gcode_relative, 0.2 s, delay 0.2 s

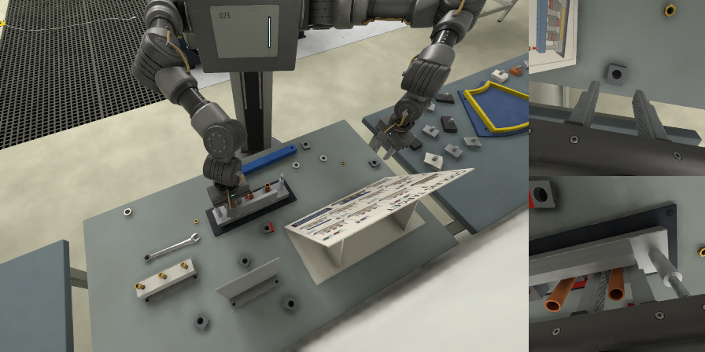R 637 -56 57, 0 0 -100, 40 -92 0, 27. L 458 462 78, 0 0 -100, -93 -37 0, 42. Base. Camera 961 40 741, -53 1 -85, 3 100 -1

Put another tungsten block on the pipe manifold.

T1 G91 G1 X0.0 Y0.0 Z0.0 A0.0 B0.0 C0.0 S0.0
T2 G91 G1 X0.5 Y0.5 Z-25.9
